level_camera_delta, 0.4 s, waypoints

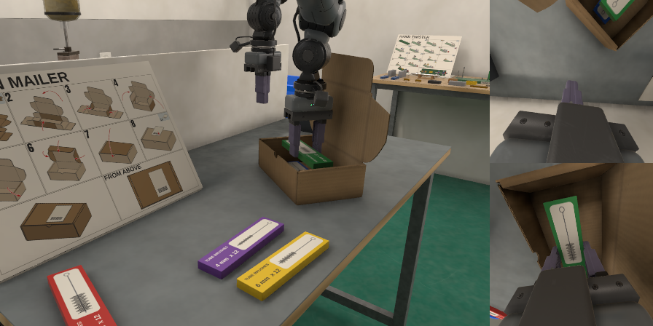R 140 273 849, 0 100 0, 96 0 29, 45. L 49 197 1060, 0 100 0, -70 0 -72, 0. Base. Camera 1099, 0 34 94, 100 -1 0

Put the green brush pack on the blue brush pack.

R500543500500499499511 L500500500 B500500500
